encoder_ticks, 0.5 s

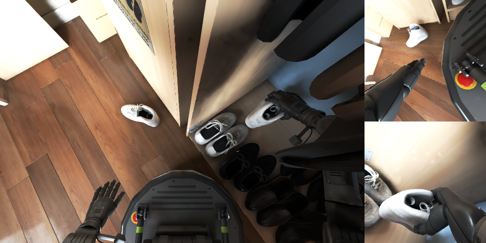R joints 17 31 13 94 64 -49 -58, 522 -395 233, 22 -5 -97, 83 54 16, 77, tips 17 4 125, 21 95 126, 4 96 125, -13 93 122, -28 94 107. L joints -40 12 3 122 -3 -35 10, 113 285 170, -33 12 -93, -94 1 34, 30, tips 55 -104 75, 27 -144 97, 5 -154 102, -18 -145 97, -40 -123 85. Torso joints 8. Base. Head 0 46. Camera 311 -1 872, 24 0 -97, 0 -100 0
2239,2399,2198,3114,2778,1493,1388,77,17,4,125,21,95,126,4,96,125,-13,93,122,-28,94,107,1592,2187,2082,3433,2011,1651,2163,30,55,-104,75,27,-144,97,5,-154,102,-18,-145,97,-40,-123,85,8,0,0,2048,2047,2572

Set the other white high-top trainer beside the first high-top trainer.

1998,2399,2356,3338,2925,1446,1329,63,18,45,118,20,76,128,4,82,124,-13,94,122,-28,95,107,1593,2187,2082,3432,2011,1651,2163,30,56,-104,75,27,-144,97,4,-153,102,-18,-146,97,-39,-123,85,8,0,0,2048,2047,2572
